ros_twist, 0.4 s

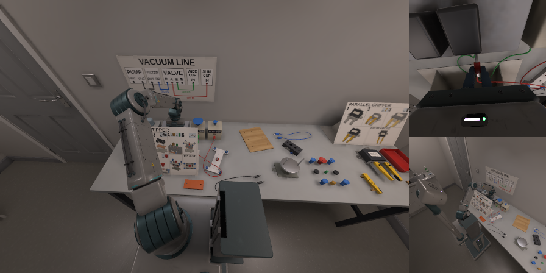R 151 -544 100, 3 26 -97, -100 2 -3, 14. Base. Head -87 48. Camera -73 71 788, 3 -66 -75, -100 -5 0

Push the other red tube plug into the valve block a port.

twist: {linear: {x: 0.082, y: -0.004, z: -0.062}, angular: {x: -0.44, y: 0.06, z: 0.04}}
gripper: {position: 0.000}
cmd_vel: {linear: {x: 0.000, y: 0.000}, angular: {z: 0.000}}
head: {pan: 0.00, tilt: 0.00}
